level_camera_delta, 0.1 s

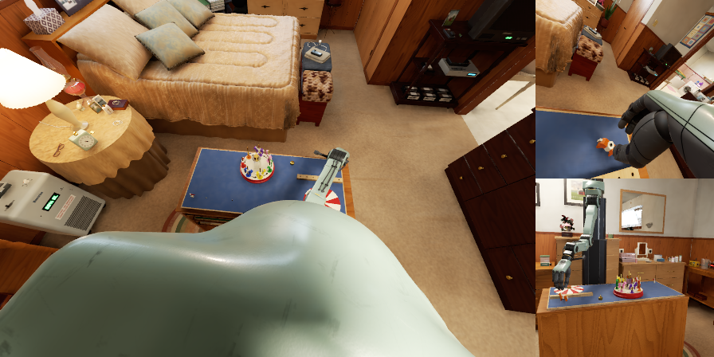R 376 863 571, 4 100 5, 64 -6 77, 31, tips 19 31 149, 30 81 150, 9 81 150, -13 49 80. Base. Head 21 62. Camera 1726, 0 88 48, 100 0 0

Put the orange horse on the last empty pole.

R500516501500500500500t500501500i500500501m500500500r500500499 B500500500 E499500
